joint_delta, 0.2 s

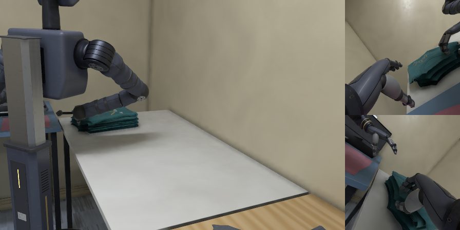R joints 57 9 -124 109 -33 -77 107, 362 130 72, 47 36 -81, 64 49 59, 35, tips 15 22 125, 21 72 125, 4 72 125, -12 72 121, -28 74 109. L joints -16 33 27 92 117 -68 -86, 431 371 128, 49 -52 -71, -49 51 -71, 96, tips 15 12 123, 21 -105 124, 4 -106 126, -13 -107 121, -28 -104 102. Torso joints 772. Base. Camera -1016 -1005 603, 89 37 -27, 40 -92 5

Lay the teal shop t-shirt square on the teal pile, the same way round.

R492510531519522513461499t500501499i500500500m500500500r500500500l500500500 L500499499498500500498500t500500500i500500500m500500500r500500500l500500500 T501 B500500500
